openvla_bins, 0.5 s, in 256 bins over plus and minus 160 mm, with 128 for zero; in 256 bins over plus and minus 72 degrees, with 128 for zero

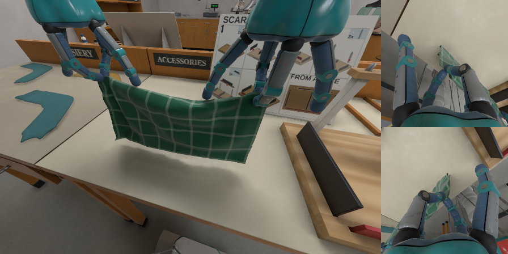R 100 -42 188, 2 73 68, -25 66 -70, 0, tips 0 -8 121, 75 0 122, 0 4 118, -75 0 122. L -171 -95 241, 0 74 67, 27 -65 71, 0, tips 0 8 121, 81 0 120, 0 -3 117, -76 0 121. Base. Head 16 43. Camera 278, 0 -73 -68

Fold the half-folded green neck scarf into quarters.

143 132 201 128 128 128 0 128 128 128 128 128 128 128 128 128 128 128 128 142 132 201 128 128 128 0 128 128 128 128 128 128 128 128 128 128 128 128 128 128 128 128 128
